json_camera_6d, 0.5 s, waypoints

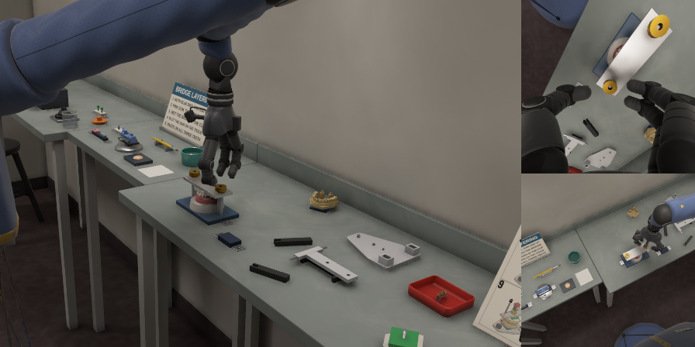R -97 10 1391, -3 94 34, 35 -31 88, 54, tips 0 -38 164, 15 39 167, -15 39 168. Camera 1413, 4 -94 -34
{"arm": {"position": [-0.097, 0.010, 1.391], "rotation": [-0.934, -0.149, 0.324, 0.355, -0.306, 0.883], "gripper": 0.054, "thumb": [0.000, -0.038, 0.164], "index": [0.015, 0.039, 0.167], "middle": [-0.015, 0.039, 0.168]}}

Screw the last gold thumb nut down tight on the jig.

{"arm": {"position": [-0.115, -0.062, 1.348], "rotation": [-0.934, -0.150, 0.323, 0.354, -0.304, 0.884], "gripper": 0.065, "thumb": [0.000, -0.044, 0.171], "index": [0.015, 0.043, 0.172], "middle": [-0.015, 0.043, 0.173]}}
